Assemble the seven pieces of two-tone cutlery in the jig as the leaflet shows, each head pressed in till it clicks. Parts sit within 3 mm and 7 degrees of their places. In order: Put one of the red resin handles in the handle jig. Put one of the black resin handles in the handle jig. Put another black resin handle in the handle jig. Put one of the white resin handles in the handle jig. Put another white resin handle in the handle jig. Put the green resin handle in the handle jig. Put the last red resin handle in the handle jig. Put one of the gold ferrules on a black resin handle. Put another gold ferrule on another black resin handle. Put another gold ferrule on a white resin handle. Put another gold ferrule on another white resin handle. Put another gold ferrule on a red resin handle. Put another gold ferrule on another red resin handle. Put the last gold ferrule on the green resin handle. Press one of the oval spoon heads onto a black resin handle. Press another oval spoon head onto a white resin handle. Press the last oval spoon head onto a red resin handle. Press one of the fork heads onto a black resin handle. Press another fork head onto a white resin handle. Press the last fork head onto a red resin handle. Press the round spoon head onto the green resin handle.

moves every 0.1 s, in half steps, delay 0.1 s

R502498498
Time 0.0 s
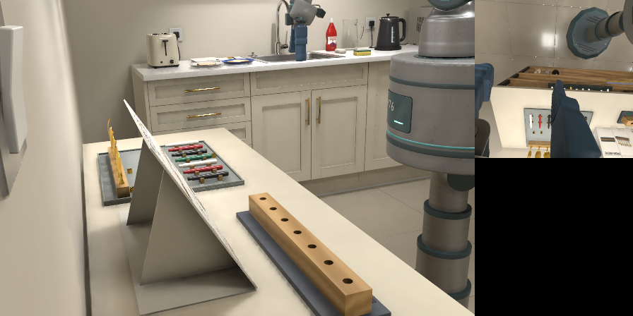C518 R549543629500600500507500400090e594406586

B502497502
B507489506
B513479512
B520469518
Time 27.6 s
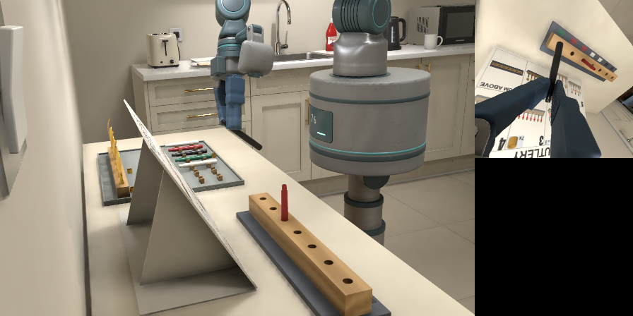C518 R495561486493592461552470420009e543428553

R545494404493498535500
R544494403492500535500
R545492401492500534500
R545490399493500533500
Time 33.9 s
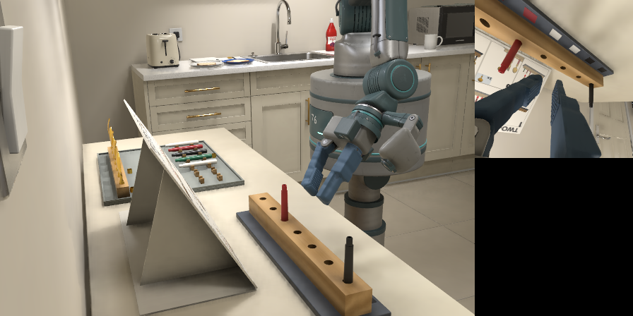C518 R530582442445571457562500422022e574451512

R474504612516500467500
R473502611516500467500
R474502609514502465500
R473504608514504465500
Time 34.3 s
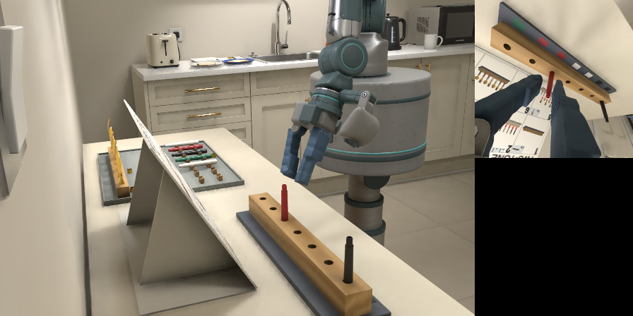C518 R524583465464587465563495422022e561440525

R472504606512504467500
R470504604512504466500
R468508606511506466500
R466510607514508466500
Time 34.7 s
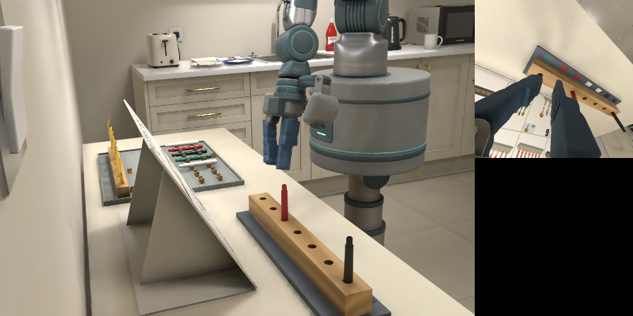C518 R517583487487596474558487420022e548435537

R463510605515508467500
R459508604514508466500
R454506603514506469500
R452506602515506470500
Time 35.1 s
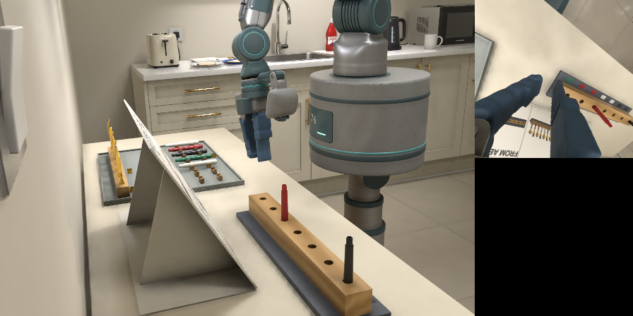C518 R508586512513598484549480415022e530438551

R450508598515504470500
R445508598516502472500
R442508596516502475500
R439508594517502477500
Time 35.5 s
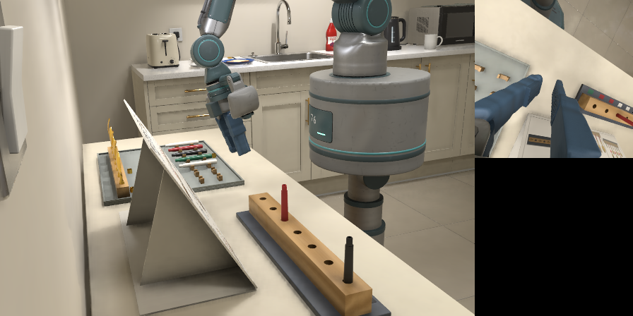C518 R498587531532595493542479412022e519443558

R440510595519502478500
R438510594518500480500
R437510594518500482500
R438510594519502485500
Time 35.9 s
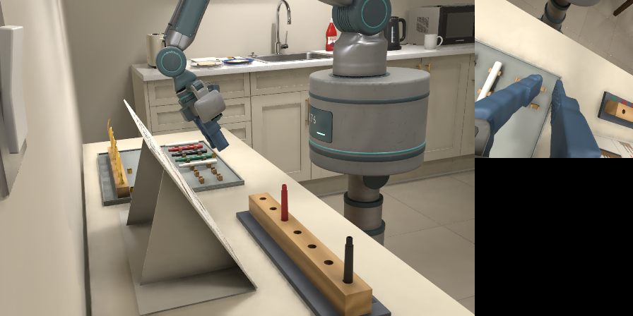C518 R485589551547588503538483409022e506454567

R438510594520504488500
R437510594518504491500
R436510592516504494500
R436512592515506496500
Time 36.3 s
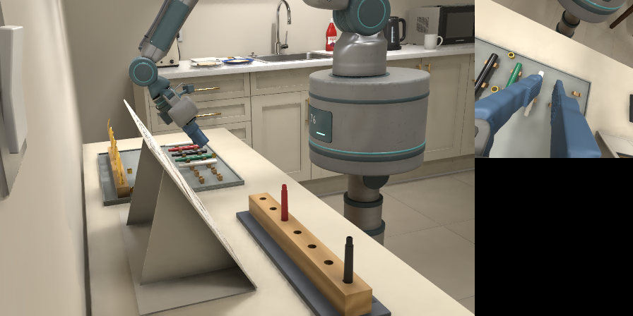C518 R471591571556582512534491406022e497467577

R441514586514506497500
R449516575509504499500
R459516560506502502500
R468514546
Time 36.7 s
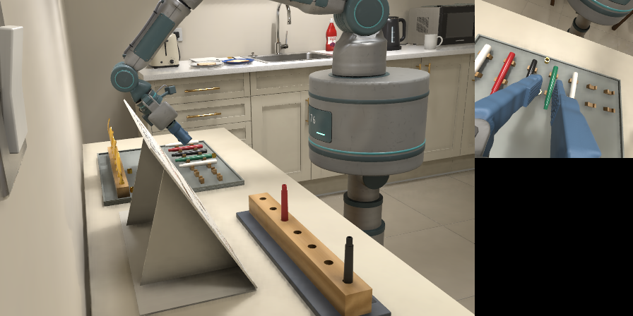C518 R458594590559579516529498404022e491480586

R477514533
R486514519
R495510509
hold
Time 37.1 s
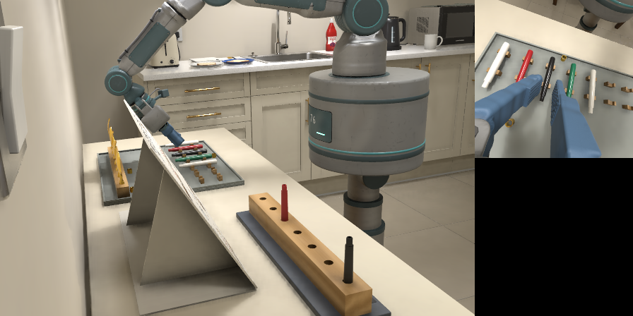C518 R453598597559579517529499404022e489487590

hold
R503498499
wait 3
R503498497
R504498495
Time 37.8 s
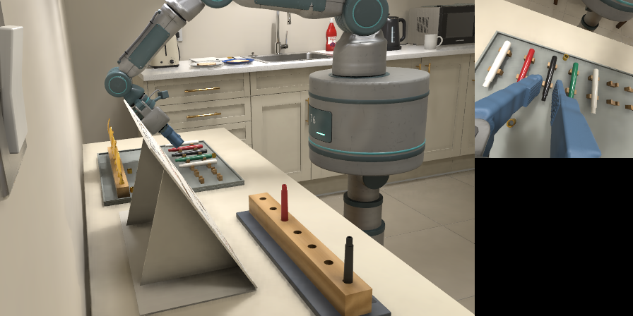C518 R452599598559579518529500404022e489487591

R503498497
hold
hold
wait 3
R502508501
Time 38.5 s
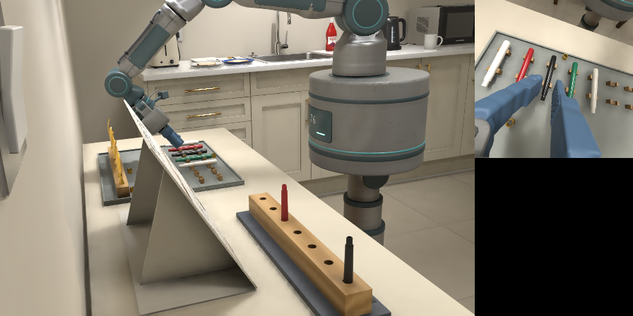C518 R452599597559579518529500404022e489488590

R501520503
R501530504
R501534504
R503528503
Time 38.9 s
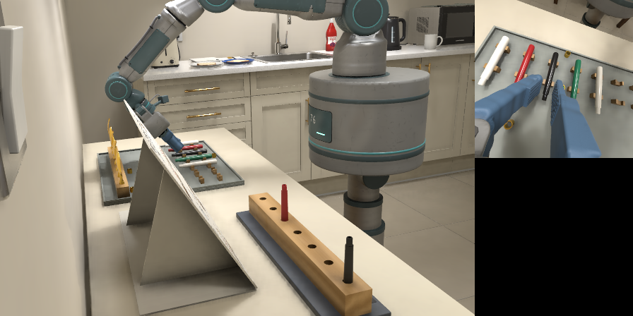C518 R452603598559579518529500404022e488491591

R503516503
R502506501
hold
hold
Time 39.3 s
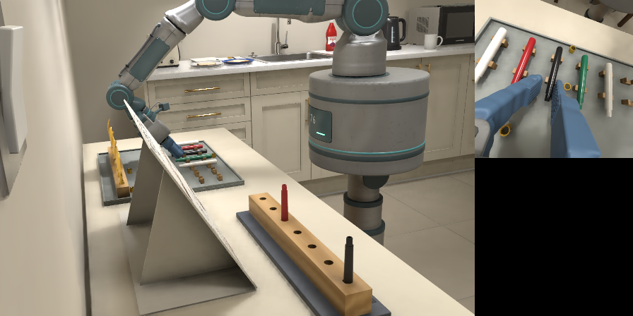C518 R452608599559579518529500404022e487496591

hold
R503496499500500500478
hold
hold
hold
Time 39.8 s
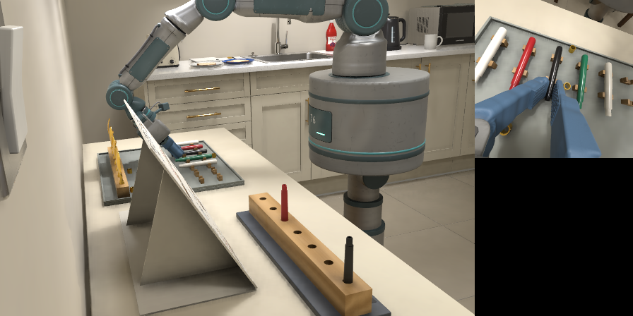C518 R452608599559579517529500404010e487496591

R504492499
R504482499
R502470499
R502464499
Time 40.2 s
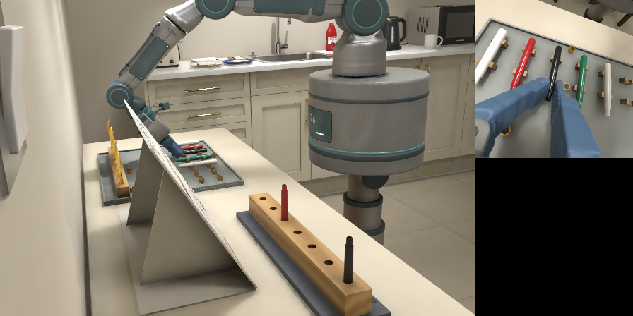C518 R452607599559579517529500404009e487494591

R503472499
R502486501
hold
hold
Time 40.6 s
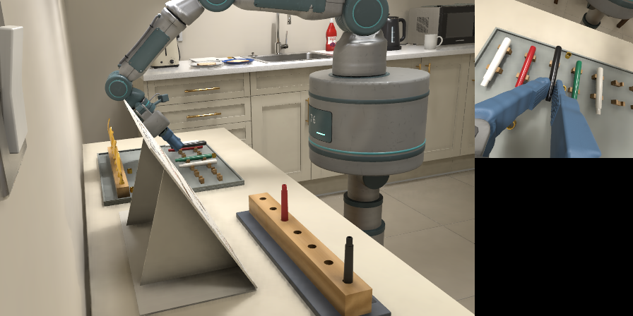C518 R452601599559579517529500404009e488490591

R503496499
R507490492
R512480481
R520462462499500504500
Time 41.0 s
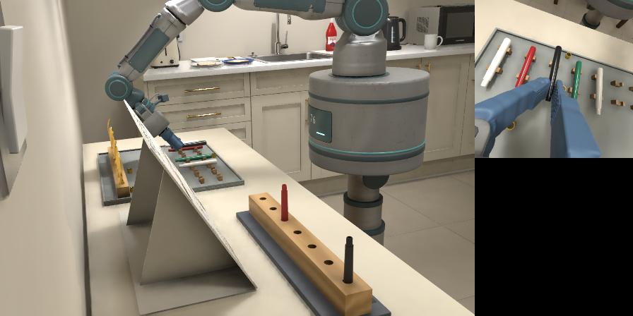C518 R452601598559579517529499404009e488489591

R526444443494498505500
R533434428487496507500
R536430423482496511500
R536428422480498514500
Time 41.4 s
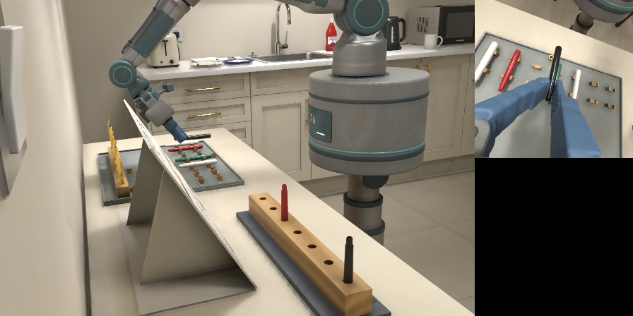C518 R457591587555582515531496405009e493475585

R535426419478500517500
R535428419477502519500
R533428421477504523500
R533432418476504525500
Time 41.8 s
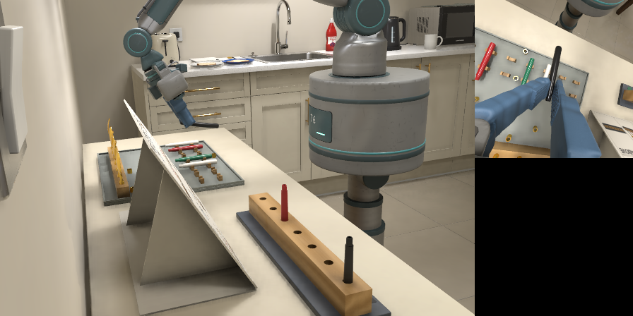C518 R465576570544590503533486407009e505452581

R535440413476502525500
R538452407479502524500
R541464402479502523500
R542476398481500524500
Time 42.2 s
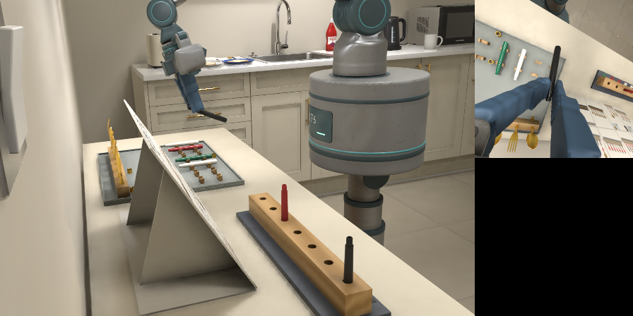C518 R472563551526596487535478409009e520434577

R544484399482500525500
R544490399482500525500
R543494399484500526500
R543496399487498525500
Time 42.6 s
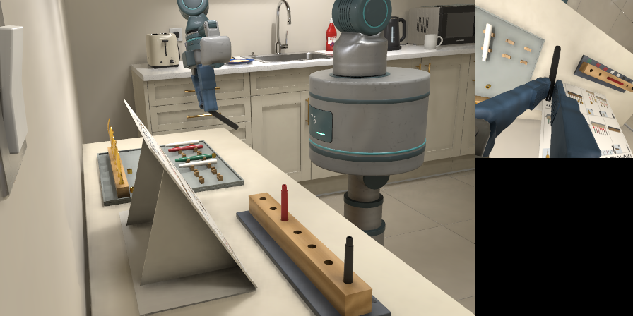C518 R482560529508596475540474412009e533426571

R543496399489498526500
R543496399489496526500
R543496401490496526500
R544496401492496527500
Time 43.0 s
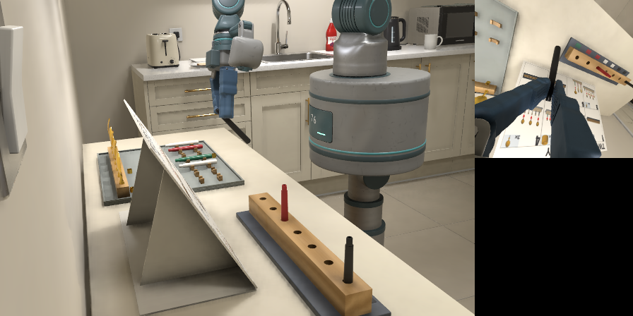C518 R491560506491594467546475415009e543423562

R543496401493496528500
R542496400493496528500
R543494398495498527500
R543490396495498527500
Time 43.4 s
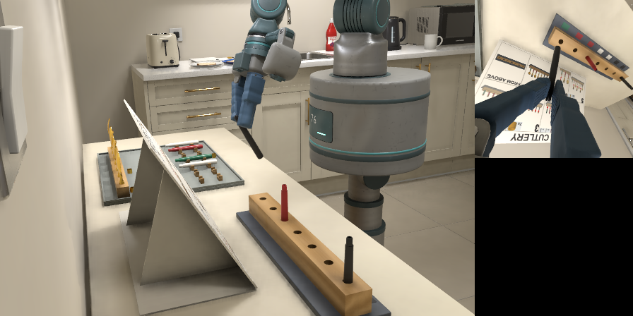C518 R500560485473589463553482417009e552424551

R544490397495498527500
R544492399494498527500
R544492399495500525500
R543494400494502522500
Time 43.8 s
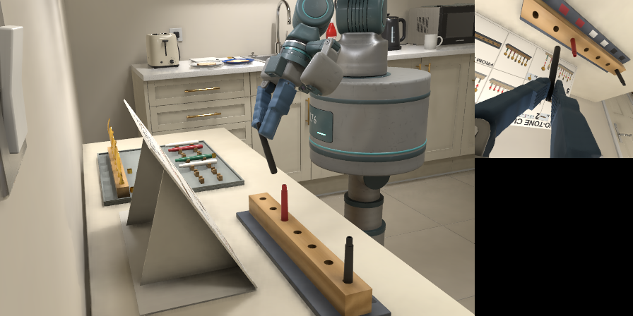C518 R510559462456581460557490418009e561429537

R544494400492502521500
R544494400492502521500
R546496402491502518500
R544504405491502515500
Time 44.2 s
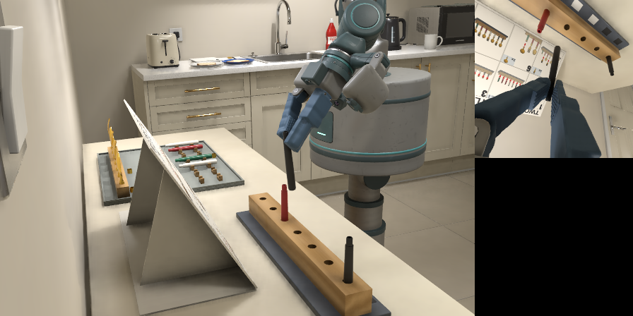C518 R519559440443571458556496417009e571438524

R542514413492502514500
R536526426492502509500
R529538440494500506500
R520544458
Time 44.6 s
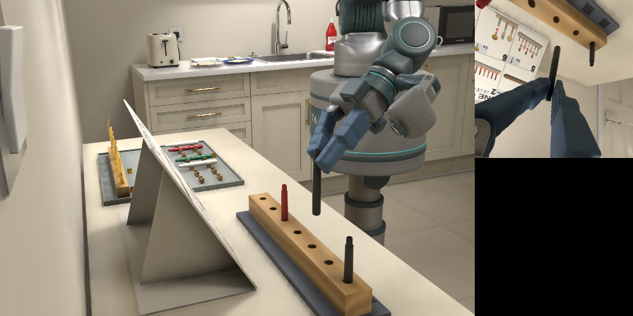C518 R528562420436563457554497416009e578451512

R511544477
R505536491
R502524501
R501512503
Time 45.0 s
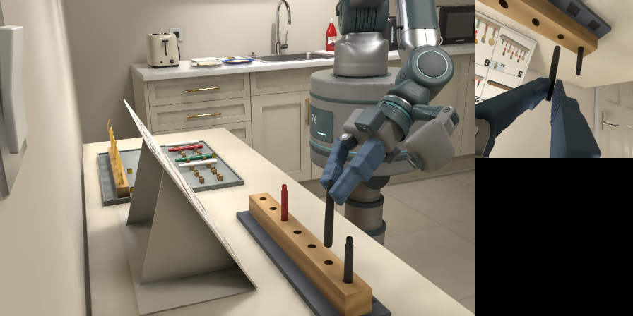C518 R531572414435562456554496416009e580461506

R501504503
hold
hold
hold
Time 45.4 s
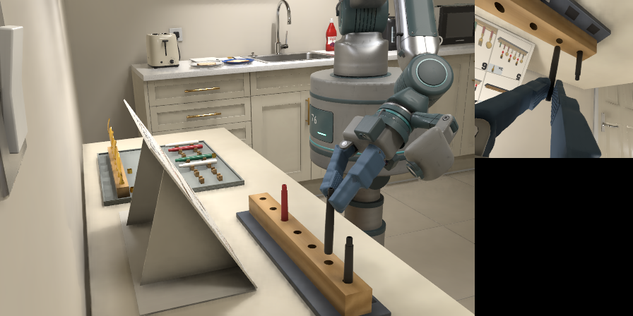C518 R531574414435562455554496416009e579462505

hold
hold
R500496507
hold
R500494504
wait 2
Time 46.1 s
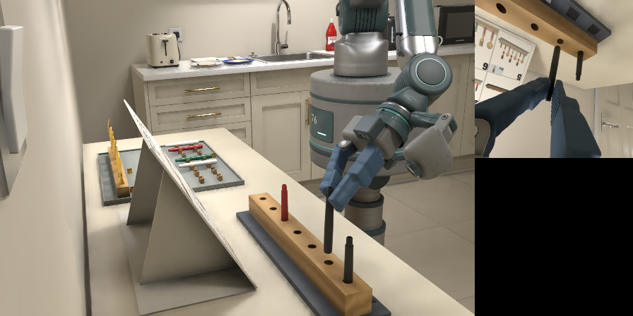C518 R531574414435562455554496416009e579462506

hold
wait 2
R502506504497500498500
R502514504495500497500
R501518505495500497500
